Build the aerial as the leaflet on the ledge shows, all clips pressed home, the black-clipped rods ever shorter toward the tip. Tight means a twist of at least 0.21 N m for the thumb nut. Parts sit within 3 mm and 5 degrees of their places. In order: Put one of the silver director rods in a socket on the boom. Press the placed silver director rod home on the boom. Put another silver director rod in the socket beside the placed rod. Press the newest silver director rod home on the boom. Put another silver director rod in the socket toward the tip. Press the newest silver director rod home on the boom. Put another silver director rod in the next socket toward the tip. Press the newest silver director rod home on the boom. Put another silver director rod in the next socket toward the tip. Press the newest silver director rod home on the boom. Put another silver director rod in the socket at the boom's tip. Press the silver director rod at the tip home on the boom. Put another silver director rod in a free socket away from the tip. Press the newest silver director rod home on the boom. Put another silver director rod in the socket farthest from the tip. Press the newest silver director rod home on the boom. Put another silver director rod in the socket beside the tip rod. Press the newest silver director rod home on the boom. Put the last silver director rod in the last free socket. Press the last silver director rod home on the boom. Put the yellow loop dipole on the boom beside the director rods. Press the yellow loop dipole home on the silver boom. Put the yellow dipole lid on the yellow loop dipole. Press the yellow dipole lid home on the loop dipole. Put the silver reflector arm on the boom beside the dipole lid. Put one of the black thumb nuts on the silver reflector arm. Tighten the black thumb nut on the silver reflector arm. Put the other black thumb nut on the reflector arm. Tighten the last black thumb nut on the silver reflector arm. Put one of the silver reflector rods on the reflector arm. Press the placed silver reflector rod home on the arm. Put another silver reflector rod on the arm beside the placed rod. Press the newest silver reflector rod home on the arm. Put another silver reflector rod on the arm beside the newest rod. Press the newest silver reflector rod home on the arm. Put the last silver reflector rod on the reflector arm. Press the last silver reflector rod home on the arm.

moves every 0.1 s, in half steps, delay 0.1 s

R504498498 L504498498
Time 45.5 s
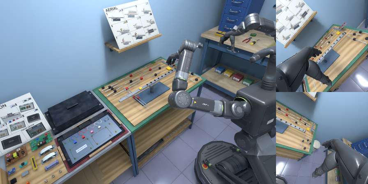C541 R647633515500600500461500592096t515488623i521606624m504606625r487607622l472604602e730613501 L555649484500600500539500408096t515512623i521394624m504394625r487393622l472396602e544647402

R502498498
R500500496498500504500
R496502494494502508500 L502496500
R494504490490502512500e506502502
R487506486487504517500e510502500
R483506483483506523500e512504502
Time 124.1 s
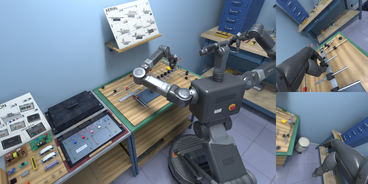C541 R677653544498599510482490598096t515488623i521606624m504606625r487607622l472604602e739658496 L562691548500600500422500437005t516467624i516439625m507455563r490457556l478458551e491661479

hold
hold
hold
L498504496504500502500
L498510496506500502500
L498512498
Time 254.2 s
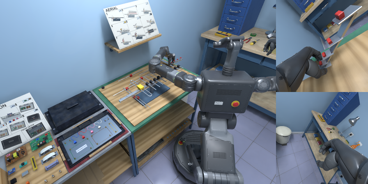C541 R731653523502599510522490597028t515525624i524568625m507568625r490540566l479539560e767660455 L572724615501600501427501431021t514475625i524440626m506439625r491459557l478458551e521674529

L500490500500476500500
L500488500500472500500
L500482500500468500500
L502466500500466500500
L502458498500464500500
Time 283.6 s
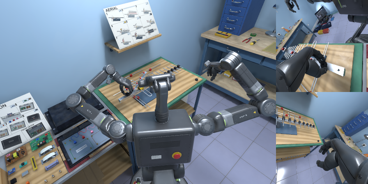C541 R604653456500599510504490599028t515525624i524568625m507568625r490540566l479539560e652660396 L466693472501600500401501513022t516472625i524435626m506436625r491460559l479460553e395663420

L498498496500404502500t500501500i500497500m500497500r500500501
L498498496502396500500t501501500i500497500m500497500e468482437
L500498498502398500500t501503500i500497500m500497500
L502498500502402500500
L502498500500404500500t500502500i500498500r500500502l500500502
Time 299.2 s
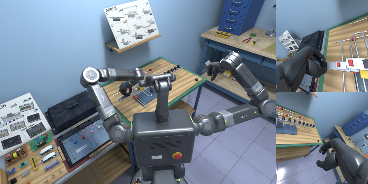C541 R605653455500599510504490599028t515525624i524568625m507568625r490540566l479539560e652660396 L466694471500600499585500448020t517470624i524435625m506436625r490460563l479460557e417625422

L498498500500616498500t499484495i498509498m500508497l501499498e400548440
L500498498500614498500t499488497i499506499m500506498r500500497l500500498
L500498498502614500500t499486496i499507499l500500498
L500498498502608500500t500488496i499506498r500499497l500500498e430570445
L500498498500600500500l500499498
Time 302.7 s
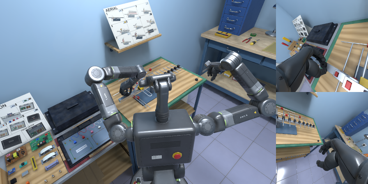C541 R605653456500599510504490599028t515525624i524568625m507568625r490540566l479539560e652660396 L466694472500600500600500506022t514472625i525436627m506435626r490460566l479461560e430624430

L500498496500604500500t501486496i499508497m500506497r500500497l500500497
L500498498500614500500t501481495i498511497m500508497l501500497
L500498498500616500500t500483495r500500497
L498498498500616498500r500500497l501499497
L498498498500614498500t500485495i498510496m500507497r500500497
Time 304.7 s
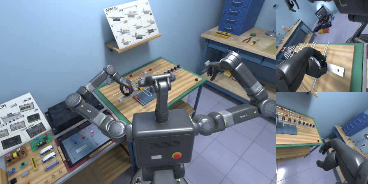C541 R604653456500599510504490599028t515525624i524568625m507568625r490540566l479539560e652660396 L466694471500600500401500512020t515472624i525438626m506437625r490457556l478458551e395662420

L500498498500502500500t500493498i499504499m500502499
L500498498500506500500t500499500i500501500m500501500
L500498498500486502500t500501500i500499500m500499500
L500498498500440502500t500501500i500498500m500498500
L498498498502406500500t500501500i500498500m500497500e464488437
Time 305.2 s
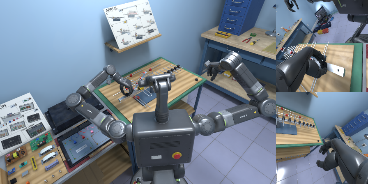C541 R604653456500599510504490599028t515525624i524568625m507568625r490540566l479539560e652660395 L466694471499600499400499504023t514474625i525437626m506435625r490457556l478458551e393662417

L498496498502396500500t501502500i500498500m500497500
L500496498502398500500t501504500i500493500m500496500r500501502l500501501
L500498498500402498500t500503500i499494499r500502506l500502505
L500498498500404498500t500501500i499496499m500498500r500501505l500501504
L500498500500404500500r500501503l501501506e512466508
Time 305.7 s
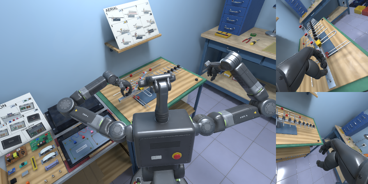C541 R604653455500599510504490599028t515525624i524568625m507568625r490540566l479539560e653660395 L466694471499600500429499429032t515477624i524430626m506431625r490458558l478460552e388659407

L500498500500400500500r500500502
L500498500500398500500i500501500r500500502l501501504
L500498500500392500500r500500502l500500502e556442560
L500498500500386502500r500500502l500500501
L500498500500384502500r500500502
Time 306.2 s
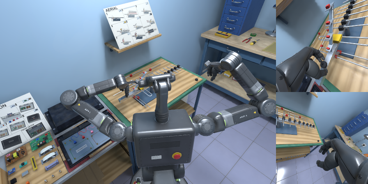C541 R604653455500599510504490599028t515525624i524568625m507568625r490540566l479539560e652660396 L466694471500600499513499401032t515477624i524430625m506430625r490459563l479461559e396648415

L500500500500384502500e595436564
L500500498498386502500r500501501e606410538
L500498498498386502500t500495500i500504500m500505500r500501501e615398518
L498496498500384500500i500510500e603428516
L498494498502404500500t500495500i500505500m500505500e563480524
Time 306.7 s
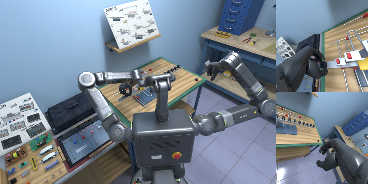C541 R604653455500600510504490599028t515525624i524568625m507568625r490540566l479539560e652660396 L466694472500600499592500461030t515476624i524431625m506431625r490460566l479461559e421628428

L498498498500442500500t500495500i500502500m500501500
L496500498500498500500t500495500i499499500
L498500496500560500500t501495499i499504499m500504499
L498500496500600500500t502489496i499507498m500506497r500500497l500500498
L498500496500614500500t501484494i499510497m500509496l501500497e424514457
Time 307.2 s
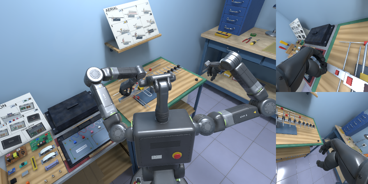C541 R605653456500599510504490599028t515525624i524568625m507568625r490540566l479539560e652660396 L466694472500600500599500488022t515472625i524435626m506434626r490460566l479461559e426625429

L498498498500616500500t499484495m500508497r500500497
L498498498500616500500r500500497l501499497e406538442
L498498498500616498500r500500497
L500498498500618498500r500500497l500500498e405566432
L498498498502614500500r500500497l500500498
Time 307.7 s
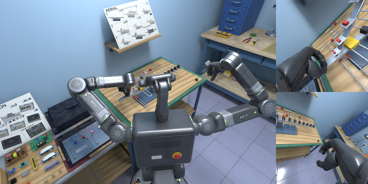C541 R604653455500599510504490599028t515525624i524568625m507568625r490540566l479539560e652660396 L466694471500600499531499405020t516471624i524437625m506436625r491460560l479460555e400637413

L498498498502606500500
L498498498500598498500t500484495r500499498l500499498e456554460
L498498498500596498500
L500498498502594498500
L500498500500594498500r499499499l500499499e489556516
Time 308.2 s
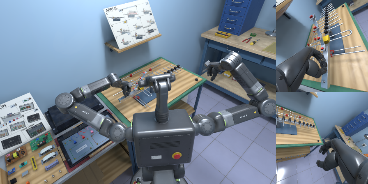C541 R604653455500599510504490599028t515525624i524568625m507568625r490540566l479539560e652660396 L466694471499600499450499413019t516471624i524437625m506436625r491460557l479459552e390649404

L500498500500596498500e500566542
L498498500500602498500t500487496i499507498m500506498r499499499l500499499
L500498500500608500500t500488497r500498499
L500498498500602500500t500492498i499504499m500504499r500499500
L500498498500566500500t500498500i499501500m500501500r500501500
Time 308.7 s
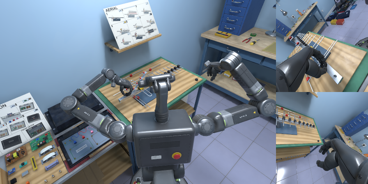C541 R604653455500599510504490599028t515525624i524568625m507568625r490540566l479539560e652660396 L466694471500600500401500485020t515471624i524437625m506436625r490458556l478458551e392661414

L500498498500514500500t500500499i500499500m500499500
L500498498500452502500t499501500i500499500m500498500
L498498498502410502500t499501500i500498500m500497500
L498498498502396500500t500501500i500497500m500497500
L500498498502396500500t501503500i500496500m500496500e476482449
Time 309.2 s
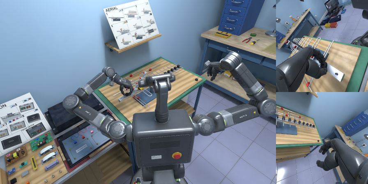C541 R604653455500599510504490599028t515525624i524568625m507568625r490540566l479539560e652660396 L466694471499600500402499481025t515474624i524435625m506434625r490459556l478458551e391662414

L500498498500400500500t500502500r500500501l500501501
L502496498500404498500i500497500r500502503l501502503
L500500500500402498500r500501506l501503504
L500498500502402500500l501501505e523458521
L500498500500398500500r500500503
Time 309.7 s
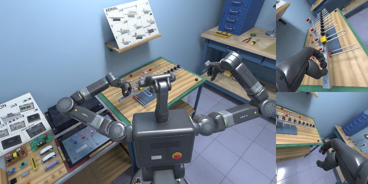C541 R604653455500599510504490599028t515525624i524568625m507568625r490540566l479539560e653660395 L466694471500600499454499411031t515476624i524430625m506430625r490460560l479460554e389657407

L500498500500392500500i499500500r500500502l500500502
L500498500500386500500r500500502l500500502
L500498500500384502500r500500502e583440575
L500498500500384502500r500500502l500500502e595436568
L500498500498386502500e604416546
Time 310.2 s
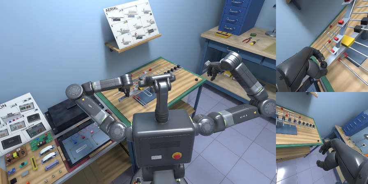C541 R604653455500599510504490599028t515525624i524568625m507568625r490540566l479539560e652660396 L466694471500600500557500418032t515476624i523430625m506430625r490460564l479461558e408640425

L498498498498384500500t500496500i500504500m500504500r500499501e613400522
L498496496500382500500t500495500i500505500m500505500e607420516
L498496498500396502500t500495500i500505500m500505500
L498498498500436500500t500496500i500505500m500505500
L496500498500486500500t501500500i500501500m500501500
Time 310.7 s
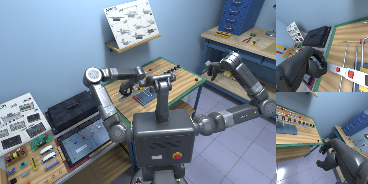C541 R605653455500599510504490599028t515525624i524568625m507568625r490540566l479539560e652660396 L466694472500600500600500495023t515472624i524434626m506434626r490460566l478461560e428625430

L498500498500548500500t501493498i500503499m500503498r500500499l501500499
L500500498500594500500t502486496i499505498m500505497r500500497l501500497
L498498498500612498500t501485496i499506498
L498498498500614498500t500487496r500500497l501500497
L498498498500616500500t500486496i499506498m500506498r500500497e408536443
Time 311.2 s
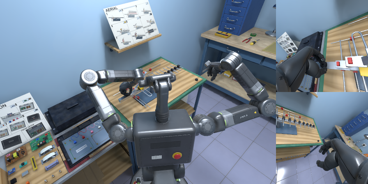C541 R605653455500599510504490599028t515525624i524568625m507568625r490540566l479539560e652660396 L466694472500600500588500453020t516471624i524436625m506435625r490460563l479461557e419627426

L498498498500616500500t500484495i499507498m500507498l500500498
L498498498500614500500r500500497l500500498e409560433
L498498498500612500500l500500498
L498498500502604498500r500499497l500499498
L500498500500598498500e454554458
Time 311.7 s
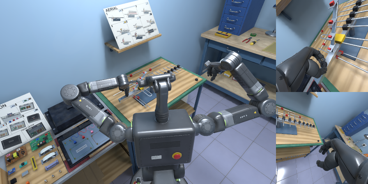C541 R604653455500599510504490599028t515525624i524568625m507568625r490540566l479539560e652660395 L466694471499600499504499400020t516470624i524436625m506435625r490460559l479460554e396641410

L500498500500594498500t500486496l500499498
L500498500500594500500r499499499
L500498500500594500500i499506498l500499499e491550514
Re500498498 L500498500500596500500t499490497i499505499m500505498r500499499e499562536
L500500498500600498500t500488497r500499499e512558550
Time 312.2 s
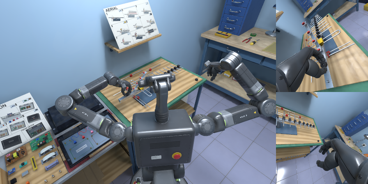C541 R604653455500599510504490599028t515525624i524568625m507568625r490540566l479539560e652660395 L466694471499600499426499432020t516471624i524436625m506436625r490458557l478459551e389654406

L500500498500608500500t500487496i499506498r500499499
L500500498500606500500t500485496i499507498m500506498
L502498498500570500500t498489497i499505498m500504498
hold
Lt496486496i499506499m500504499
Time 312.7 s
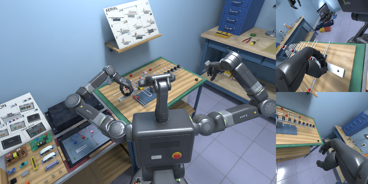C541 R604653456500599510504490599028t515525624i524568625m507568625r490540566l479539560e652660395 L466694472500600500400500510020t518471624i524436625m506437625r490457556l478458551e395663419

Lt496484495i499507498m500505498
L500498496500500500500t497488497i500506499m500504499
Lt499496499i500502499m500502499
Lt500501500i500499500m500499500
Lt500501500i500498500
Lt500502500i500497500m500498500
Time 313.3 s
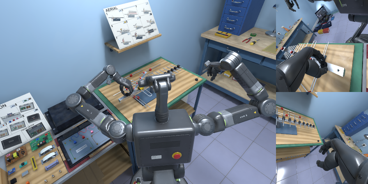C541 R604653455500599510504490599028t515525624i524568625m507568625r490540566l479539560e652660395 L466694471500600499401500512022t518472624i524435625m505436625r490457556l478458551e395663420

Lt500502500i500497500m500497500
Lt500503500m500497500
Lr500500501l500500501
Lt498502500i500498500m500498500r500500503
Lm501498500r500501503l501502505
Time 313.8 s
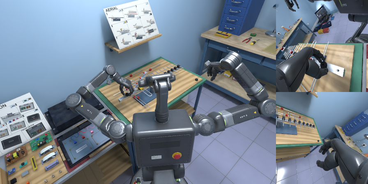C541 R604653455500599510504490599028t515525624i524568625m507568625r490540566l479539560e652660395 L466694471500600499401500512029t518476624i524432625m506432625r490458557l478458552e395663420

L500498498502494500500r500502507l500501503
L500500498502456500500t499500500i500499500l501503504
L498500498500418500500t499500500r500500503l501502503e468488445
L498498496500402500500r500500502l501501503
L498496498500400500500r500500502
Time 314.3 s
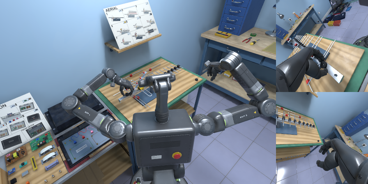C541 R604653455500599510504490599028t515525624i524568625m507568625r490540566l479539560e653660395 L465694471499600500407499464032t516477624i524430625m507430625r490459564l479462558e390661411

L500498498500404500500
L502498500500406500500l500499501
L502498500502404500500
L500498500502402500500e515464515
L500498498500400498500
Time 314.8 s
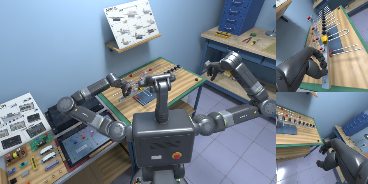C541 R604653455500599510504490599028t515525624i524568625m507568625r490540566l479539560e652660395 L466694471499600500459499409032t515477624i524430625m507430625r490459566l479461559e389657407

L500498500500396498500
L500498500500394500500e563444566
L500498500500392502500
L498498500500390502500e587442569
L500500500498392500500e594426550
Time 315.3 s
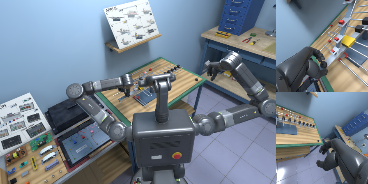C541 R604653455500599510504490599028t515525624i524568625m507568625r490540566l479539560e652660395 L466694471500600500558500419032t515477624i524430625m507430625r490459566l479461559e406642424

L500500498498392500500t500496500i500504500m500504500e605402526
L498498496500392502500t500495500e609404514
L498496498500404502500i500504500m500504500e590434511
L498496498500442500500t499496500i500504500m500504500
L496498498500488500500t500501500i500504500m500500501
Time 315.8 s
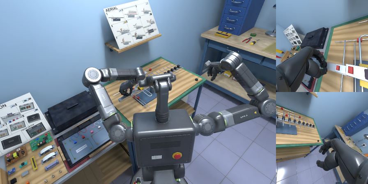C541 R605653455500599510504490599028t515525624i524568625m507568625r490540566l479539560e652660395 L466694472500600500599500485024t515473624i524434625m507433625r490459566l479461559e426624428

L496498498500534500500t500497499i500501499m500502499
L498498498500566500500t501485495i499505498m499506497r500500498l500500499
L500498496500578500500t502478493i499507498m499509496r500500497l500500497
L498498496500580500500t501477493i499509498m500509497r500500497l501500497
L498498498500582498500t499477492i498511497m500510496r500500497
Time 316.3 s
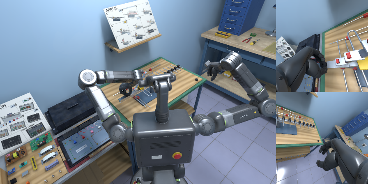C541 R605653455500599510504490599028t515525624i524568625m507568625r490540566l479539560e652660395 L466694471499600500584500446019t519470624i524435625m506436624r490459563l479461557e421625425

L498498500500582498500t497475491i498513496m500510496r500500497l501499498
L498498500500580500500t495476491r500500497l500500498
L500498500500568500500t494476490r500500497l500500498
L500498500502540500500t492476490r500499497l500500498
hold
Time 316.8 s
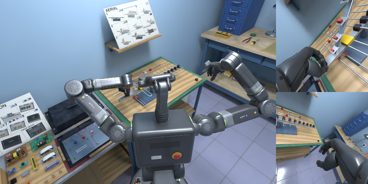C541 R604653455500599510504490599028t515525624i524568625m507568625r490540566l479539560e652660395 L465694471500600500534500406017t523469624i523435625m505438624r490460559l479460554e403634415

Lt490476491r500499498l500499498
hold
Lt494486495i499508497m501505498
Lt499497500i500501500m500501500r500500501l500501501
Lt500501500i500499500m500499500
Lt499501500i500499500m500498500
Lt499501500i500498500m500497500
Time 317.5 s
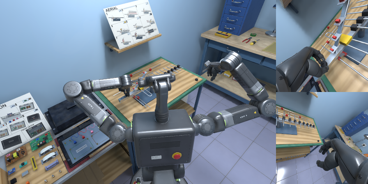C541 R604653455500599510504490599028t515525624i524568625m507568625r490540566l479539560e652660395 L465694471499600501531501405021t524471624i523434625m505437624r490459558l478460553e402636414

Lt499502500i500497500m500498500
Lt497506500i500495500m500494500r500500502l501500502
Lt495506500m501494500r500502503l500500502
Lt494504500m501496501r500502504l500500504
Lm501498501r500502503
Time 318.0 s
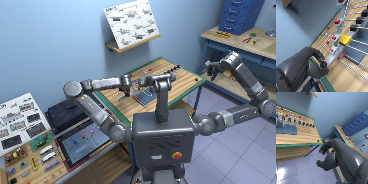C541 R604653455500599510504490599028t515525624i524568625m507568625r490540566l479539560e653660395 L466694471499600500531501405033t519477624i523429625m505429624r491460560l478460555e402635414

L498496498t497501500r500500502l500500503
L498490498r500500502
L498480500l500500502e502488492
L500466500r500500502
L500458498r499499502
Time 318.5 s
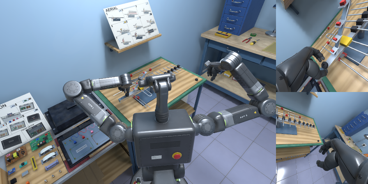C541 R604653455500599510504490599028t515525624i524568625m507568625r490540566l479539560e652660395 L466691472500600500531500405035t515478624i523428625m506428625r491461564l478461559e402634413

L500454498l501500501
L498458498498500500500r500499501
L498464498
L498474498
L498484498
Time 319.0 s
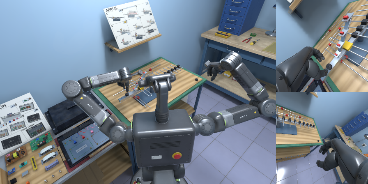C541 R604653455500599510504490599028t515525624i524568625m507568625r490540566l479539560e652660395 L466681471500600500531500405035t515478624i523428625m506428625r490460566l479461560e403631411

hold
hold
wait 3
L498502500
hold
L498500500
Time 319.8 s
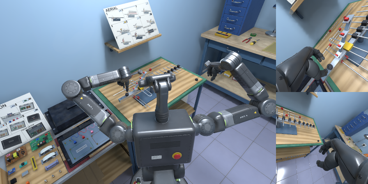C541 R604653455500599510504490599028t515525624i524568625m507568625r490540566l479539560e652660395 L466681472499600500531500405035t515478624i523428625m506428625r490460566l479461560e403631411

hold
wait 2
B499502507
B496506520
B493510537
B490514552
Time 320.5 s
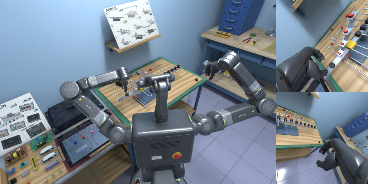C541 R600653458499600510501490600028t515525624i524568625m507568625r490540566l479539560e651660398 L461681469499600499535500406035t515478624i523428625m506428625r490460566l479461560e401631408

B488517562
B487519569
B487520570
B487519568
B488517561
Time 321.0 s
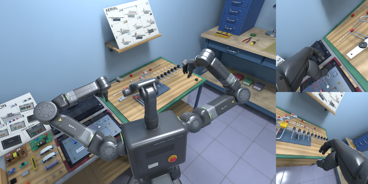C541 R566653466497599510477490597028t515525624i524568625m507568625r490540566l479539560e631660419 L428681444500600500556500417035t515478624i523428625m506428625r490460566l479461560e385631373

B490513551
B493510536
B497505519
hold
L502500504500500500500
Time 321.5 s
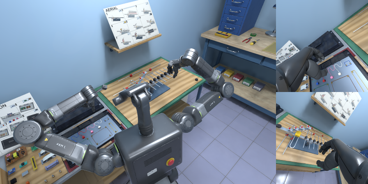C541 R546652467496599509464490593028t515525624i524568625m507568625r490540566l479539560e614660432 L412680426500600500567500426035t515478624i523428625m506428625r490460566l479461560e379631346

hold
L500498498
hold
hold
hold
